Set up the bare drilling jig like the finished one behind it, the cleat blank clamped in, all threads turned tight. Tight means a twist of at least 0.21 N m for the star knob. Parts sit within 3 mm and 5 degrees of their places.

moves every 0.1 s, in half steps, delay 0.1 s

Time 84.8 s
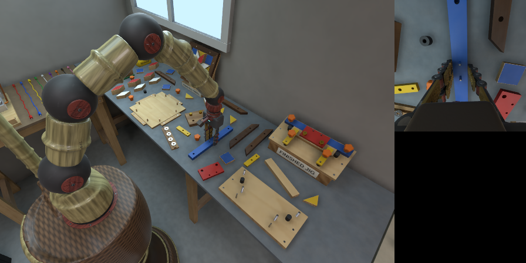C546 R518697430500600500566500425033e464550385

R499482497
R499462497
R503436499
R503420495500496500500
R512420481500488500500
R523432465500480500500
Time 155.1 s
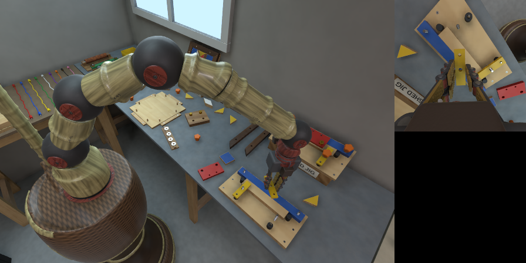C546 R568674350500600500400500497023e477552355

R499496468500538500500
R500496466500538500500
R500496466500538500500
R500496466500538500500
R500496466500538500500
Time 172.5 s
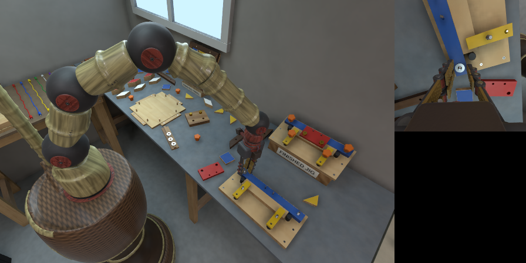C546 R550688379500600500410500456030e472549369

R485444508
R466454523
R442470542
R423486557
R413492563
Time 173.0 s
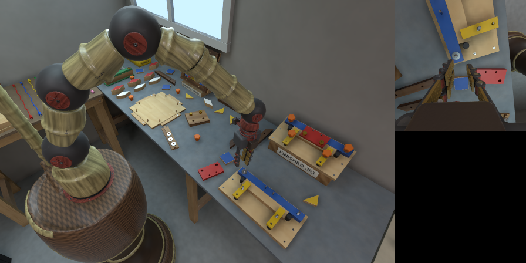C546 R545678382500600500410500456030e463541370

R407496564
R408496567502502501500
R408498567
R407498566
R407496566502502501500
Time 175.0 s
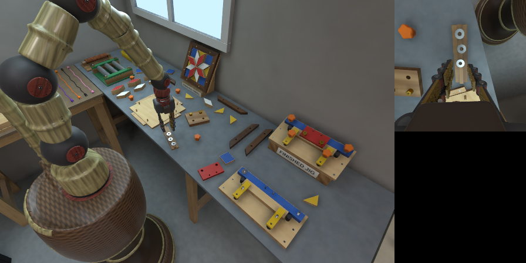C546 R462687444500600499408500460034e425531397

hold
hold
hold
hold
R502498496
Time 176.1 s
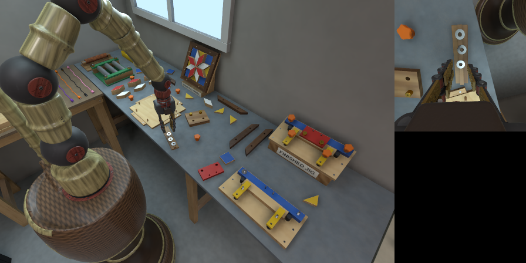C546 R462687444500600500408500460034e426531397

R499518497
R497528496
R498528499
R498522499
R499512497
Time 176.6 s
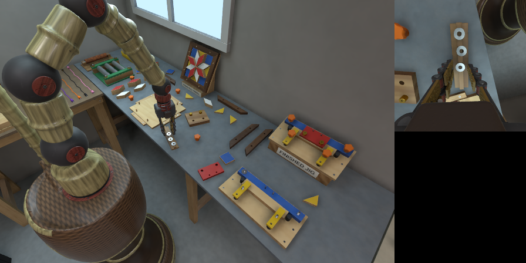C546 R462693444500600500408500460034e428534401

R500504496
hold
hold
R499498497500500500481
hold
hold
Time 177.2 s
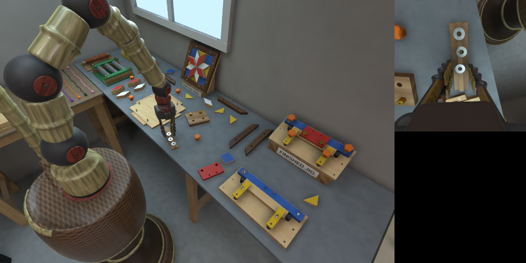C546 R462695444500600500408500460034e429535402

hold
hold
hold
hold
hold
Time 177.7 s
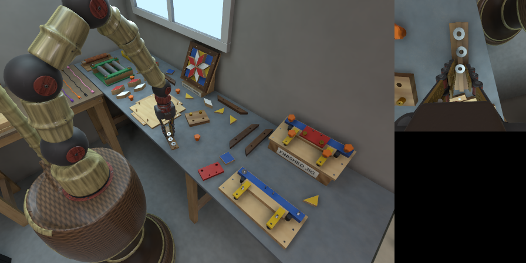C546 R462695444500600500408500460022e429535402

R501498498501500498490
hold
R499498497500500500500
hold
hold
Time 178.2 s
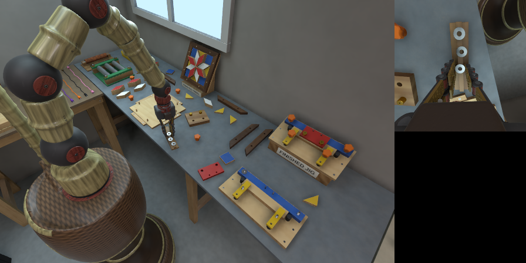C546 R462695444500600500408500460021e429535402

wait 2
R499484497
R500466496
R503444495
R508430489
R523428478500502500500
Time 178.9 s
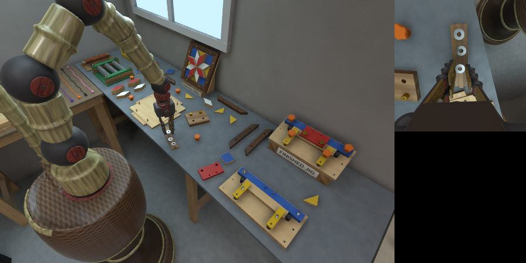C546 R462691443500600500408500460021e426532398

R537438460
R554456445500502500500
R566472431498504499500
R572488423498504499500
R573494421498504499500
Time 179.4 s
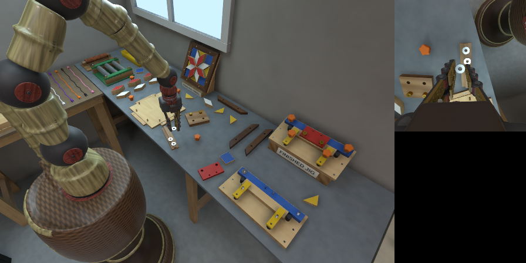C546 R471676434500600501408500461021e424525386

R574498419498506499500
R574498419498506499500
R574498419498506499500
R573500421496506498500
R573500421497508496500
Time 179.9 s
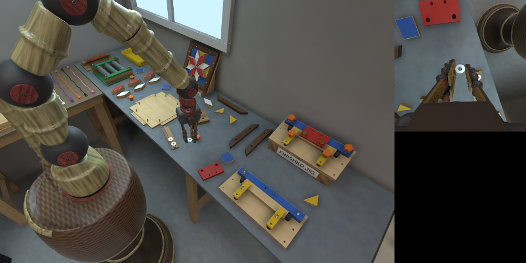C546 R492675412499600501406499467021e433526379

R573498421499508497500
R574498419498508499500
R574498419498508499500
R573500421496508498500
R573498421497506496500
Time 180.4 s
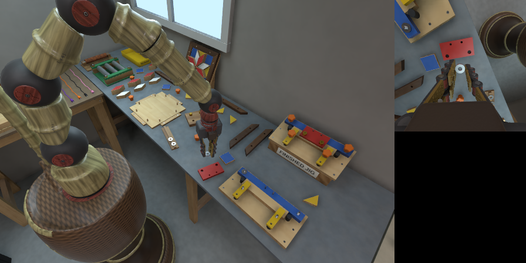C546 R512675391499600501404499474021e443529371

R572498423499506497500
R570498422498506499500
R570498422
R569498425498502499500
R561500435499502497500
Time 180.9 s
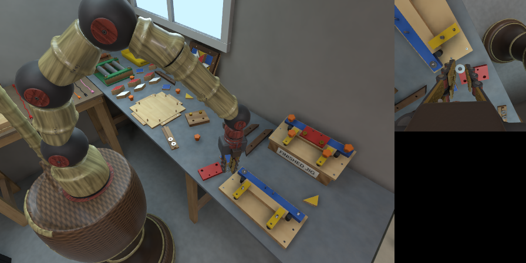C546 R531675370499600501402499479021e455534363

R551502446
R534510461498502499500
R519520476498502499500
R507524490
R499520497
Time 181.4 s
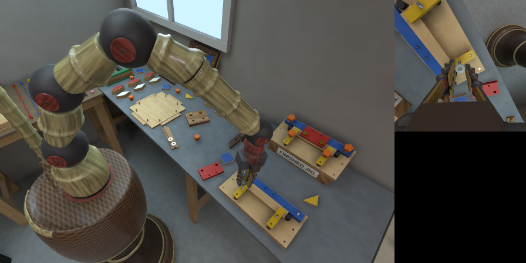C546 R544678357499600501402499480021e464540358

R496510500
hold
hold
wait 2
R496496503
hold
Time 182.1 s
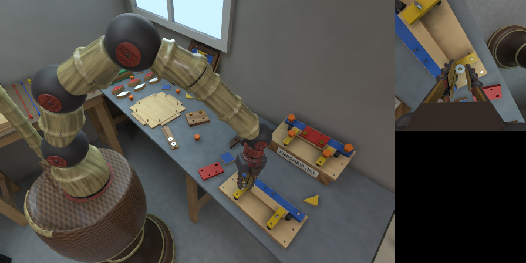C546 R544681357500600500402500480021e466542358

R495496502
hold
hold
hold
R497502501
R497508501
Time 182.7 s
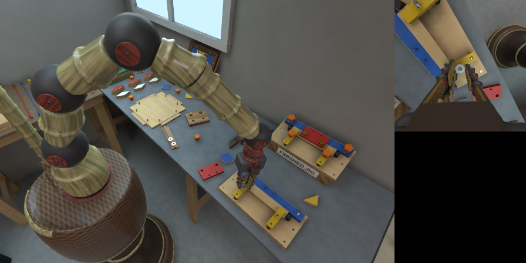C546 R543681357500600500402500480021e465542358

R497510501
R498506499
R496504498
R496504498
hold
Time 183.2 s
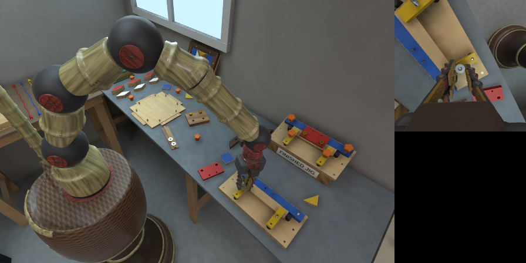C546 R544684357500600500402500480021e467543358

hold
hold
R497502501
R497506501
R497506501
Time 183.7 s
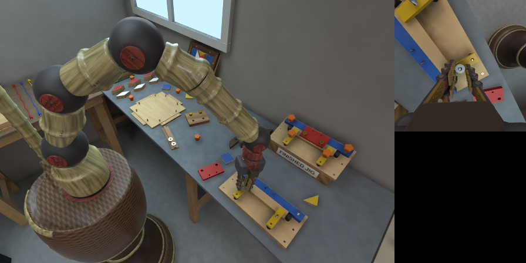C546 R544685357500600500402500480021e467544358

R497504501500500500510
R497500501500500500508
hold
hold
hold
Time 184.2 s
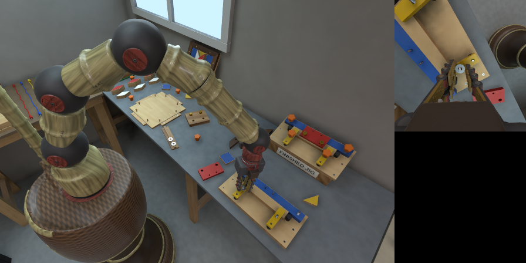C546 R544687357500600500402500480022e468545358

hold
R496498498
hold
hold
hold
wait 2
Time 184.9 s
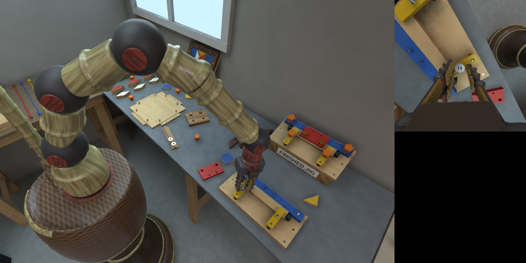C546 R544686357500600500402500480029e468545358

R497484501
R496468500501500498505
R492454507
R477452517
R459464539498498499500
R441480557
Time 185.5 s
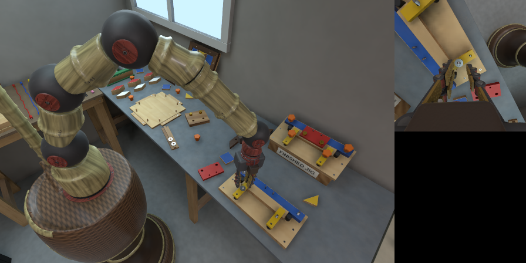C546 R542679359500600501402500481031e463540359

R425490569499496502500
R421494574
R418498574502496501500
R420498575502494501500
R419496577502494501500
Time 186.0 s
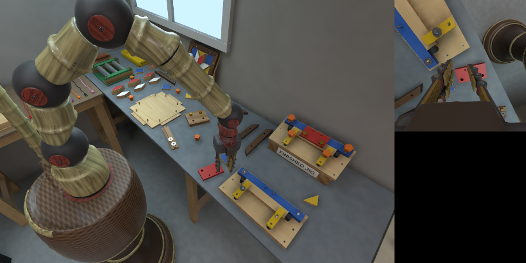C546 R524677377501600499403501477034e451532367

R419496577502494501500
R419496577502492501500
R419498577502490501500
R417498576501490503500
R417496576501492503500
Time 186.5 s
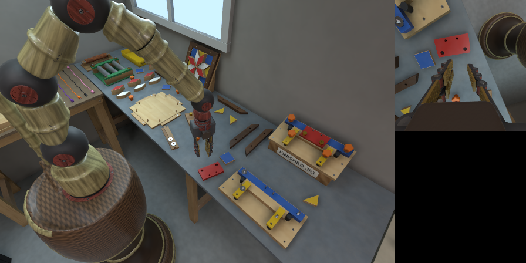C546 R503677397501600499404501471034e438528374

R419496577502492501500
R421498578504492502500
R419498577504494502500
R422500576502494501500
R423506573501494503500
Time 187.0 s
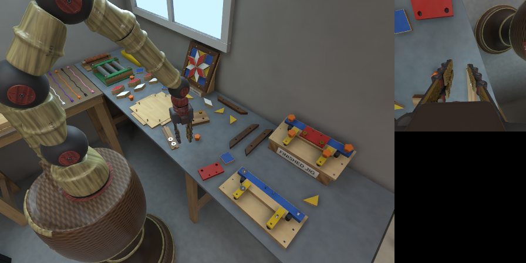C546 R482677418501600499407501464034e427525381

R431516568
R446530551504498502500
R464538535504498502500
R482536518
R494526503
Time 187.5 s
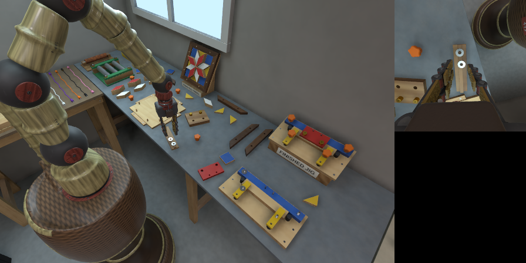C546 R466682432501600499408501461034e424528390

R499512497502498501500
hold
hold
hold
hold
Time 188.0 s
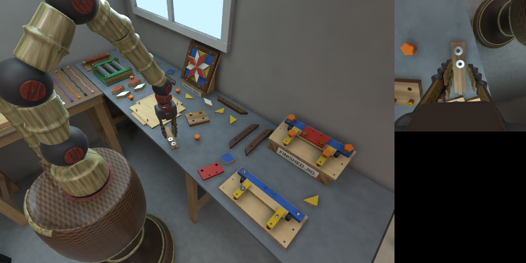C546 R465687434500600500408500460034e426530392

R501498498
R504498497
hold
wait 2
R499508497
R497520496
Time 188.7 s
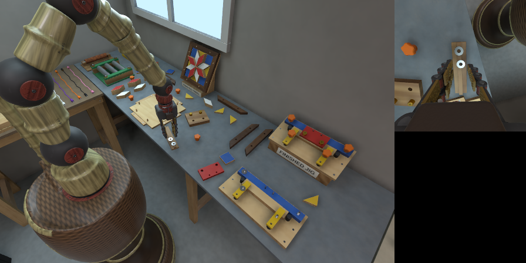C546 R465687434500600500408500460034e426530392

R497528496
R499530497
R499524497
R501512498
R500504496
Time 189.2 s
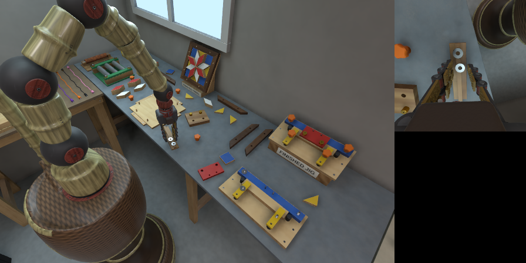C546 R465694434500600500408500460034e430534396

R500500496
hold
R501496498500500500480
hold
R499498497
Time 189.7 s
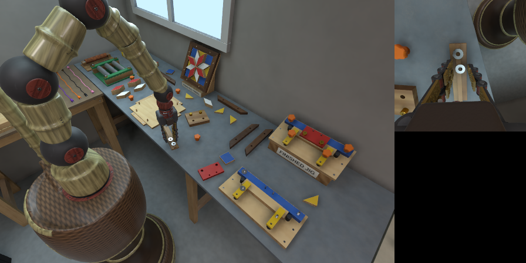C546 R465695434500600500408500460034e430534397

hold
R499498497
hold
hold
hold
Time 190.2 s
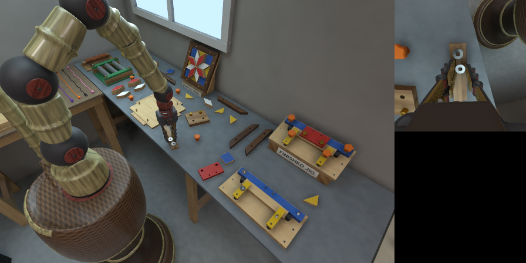C546 R465695434500600500408500460022e430534397

hold
R501498498500500500490
hold
hold
R499498497
hold
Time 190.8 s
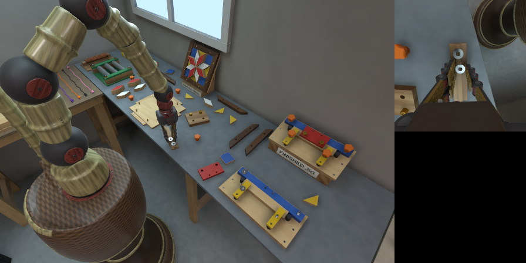C546 R465695434500600500408500460022e430534397

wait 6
R497498496
hold
hold
hold
R502482496
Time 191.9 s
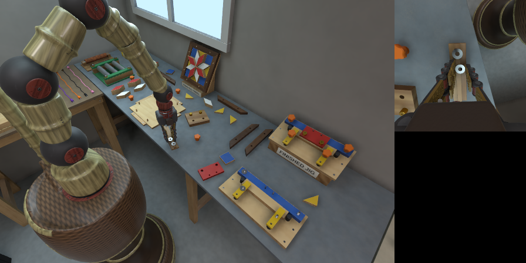C546 R464695434500600500408500460022e430534397

R502464496
R504442493
R509428487
R524428472500502500500
R543438457
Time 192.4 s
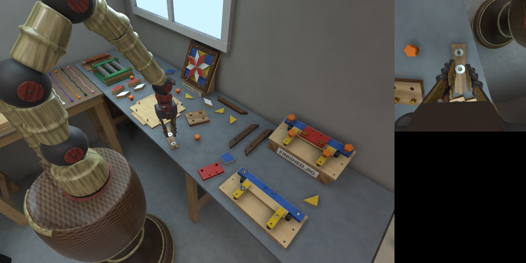C546 R466683432500600500408500460022e425528390

R558458440
R571476429500502500500
R578492421498504499500
R579498417498504499500
R579498417498504499500
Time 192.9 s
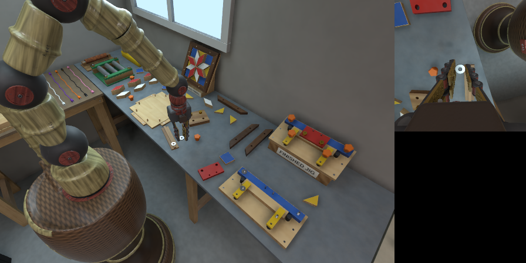C546 R483675415499600501407500462022e427525380

R578498417496504498500
R578498417497506496500
R577498418499506497500
R579498419498506499500
R579498419496506498500
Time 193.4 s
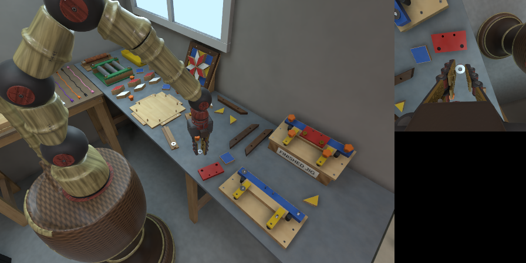C546 R502675396499600501406500466022e437527373

R579500419496506498500
R576500420498508499500
R576498420499508497500
R577498418499506497500
R577498418496506498500
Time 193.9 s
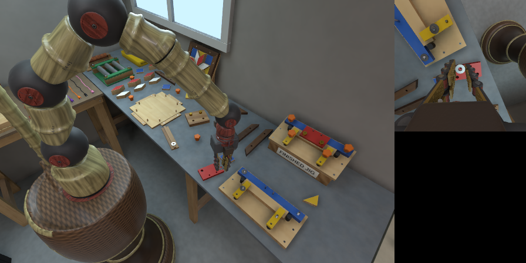C546 R525675373499600501404500473022e450532365

R578498421496506498500
R577498423498506499500
R576498420499504497500
R576498420499504497500
R576498420
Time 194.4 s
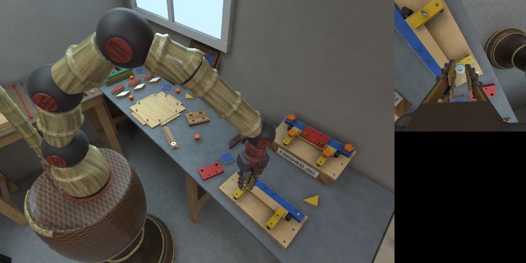C546 R546675351499600501403500477022e463539356

R577498423498504499500
R574498424
R566498431
R554500440497502496500
R537508459
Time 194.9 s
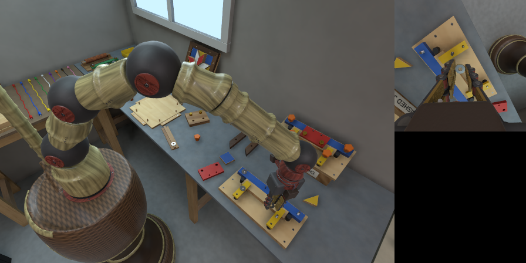C546 R565676331499600501402499480022e476551346

R522518475
R510524489
R502522496
R497512501
hold
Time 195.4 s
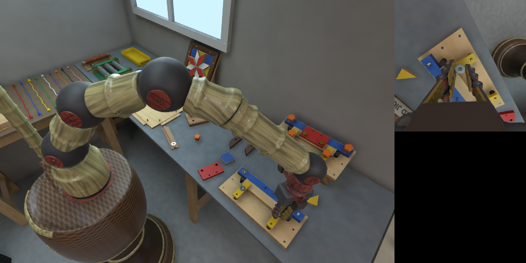C546 R570681326500600500402500480022e481557343

hold
hold
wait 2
R496494503
hold
hold
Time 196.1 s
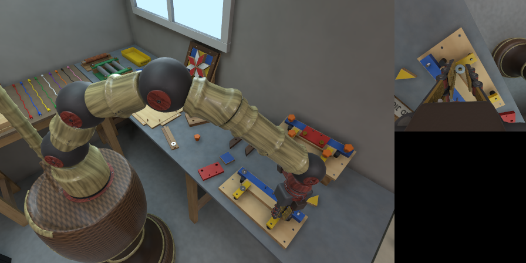C546 R570682327500600500402500480022e481557343

hold
hold
R497502501
R496506503
R496508503
R497506501
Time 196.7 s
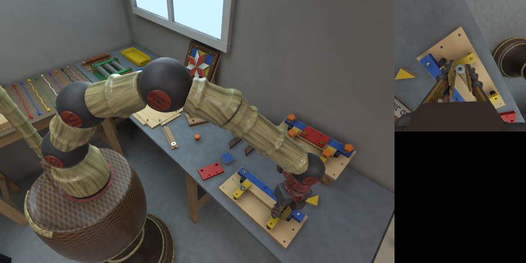C546 R570682327500600500402500480022e481558343

R497504501
R496504500
R496502500
hold
hold
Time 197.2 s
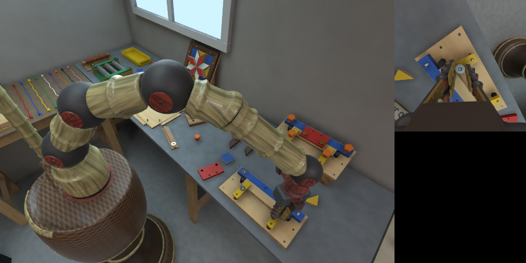C546 R570685327500600500402500480022e482559343

R497500501
R497504501
R497506501
R498504499500500500510
R496500498502500501508
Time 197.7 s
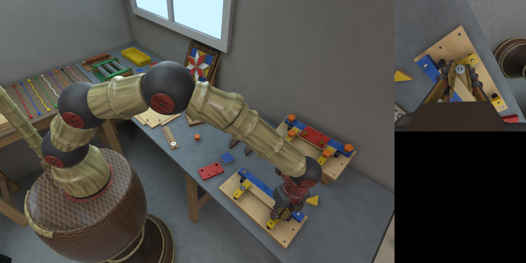C546 R570686327500600500402500480022e482559343

R496498500
hold
hold
hold
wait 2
R498484499
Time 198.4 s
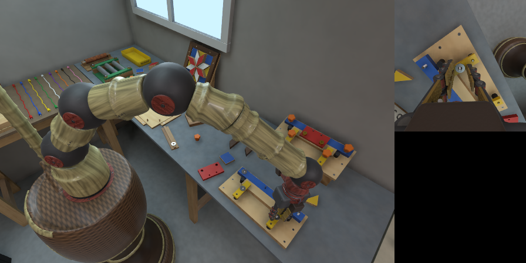C546 R570686327500600500402500480030e483560343

R497468501500500500504
R490454506
R478452516
R461464536
R442478555500498500500
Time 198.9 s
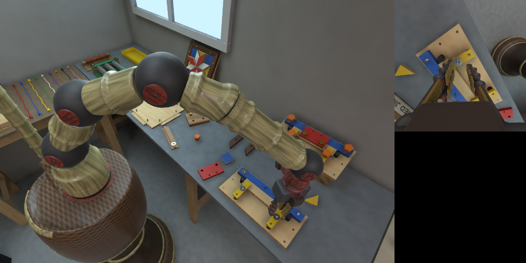C546 R567678330500600500402500480030e479555344

R428490568
R423492573500498500500
R420496575500496500500
R420496575
R421496574502496501500
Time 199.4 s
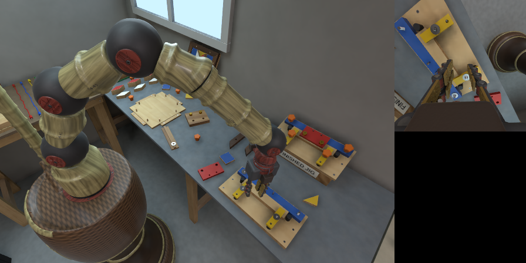C546 R548677348501600500403501478034e467543353

R421496574502496501500
R420496575502496501500
R420496575501494503500
R422496575501494503500
R420498575502494501500
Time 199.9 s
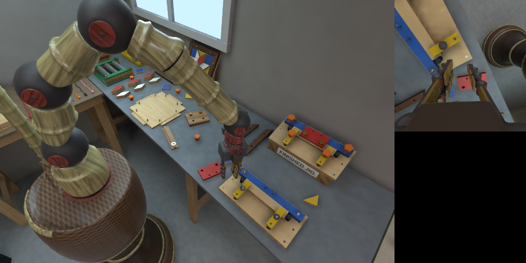C546 R528677368500600499404500474034e454534362

R420498575502492501500
R420496575502492501500
R421496574502494501500
R420496575502494501500
R422496576502494501500
